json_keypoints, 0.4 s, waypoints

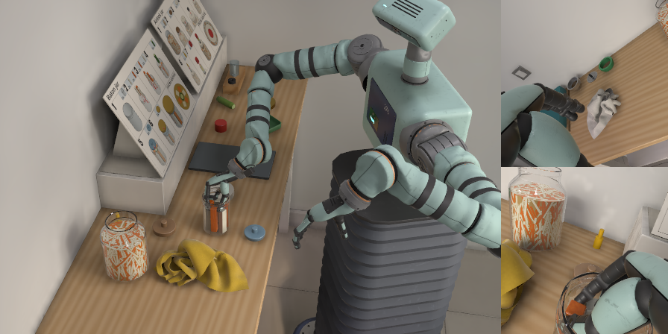R 505 -71 102, 20 47 -86, 93 -37 2, 6, tips 13 26 105, 13 53 106, 6 36 61. L 356 434 434, 0 0 -100, -100 0 0, 81, tips 13 10 103, 18 -89 104, 3 -90 105. Base. Camera 695 1378 1383, -16 -77 -61, -98 19 2
{"right": {"points": [480.1, -127.7, 204.7, 492.7, -66.2, 101.6, 516.5, -75.7, 102.0], "thumb": [12.6, 26.2, 104.9], "index": [12.7, 52.5, 105.9], "middle": [5.5, 36.4, 60.5]}, "left": {"points": [355.3, 434.3, 553.5, 305.3, 434.3, 433.4, 405.9, 434.2, 433.6], "thumb": [12.7, 10.3, 103.3], "index": [17.8, -89.0, 104.3], "middle": [3.5, -89.5, 105.3]}, "base": [0.0, 0.0, 0.000]}

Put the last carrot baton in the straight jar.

{"right": {"points": [480.5, -128.9, 204.2, 493.0, -67.3, 101.1, 517.1, -76.9, 101.6], "thumb": [12.6, 25.2, 104.9], "index": [12.7, 53.6, 105.9], "middle": [5.5, 36.2, 61.2]}, "left": {"points": [355.3, 434.4, 553.5, 305.3, 434.4, 433.4, 405.9, 434.3, 433.6]}}
